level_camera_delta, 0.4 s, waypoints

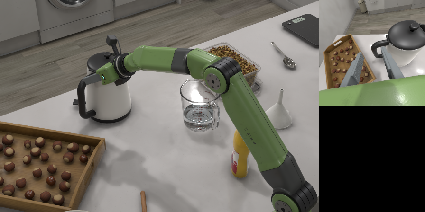R -204 914 1275, -68 57 45, 59 5 81, 48. Camera 1141, 0 63 78, 100 1 0

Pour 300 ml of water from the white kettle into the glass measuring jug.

done
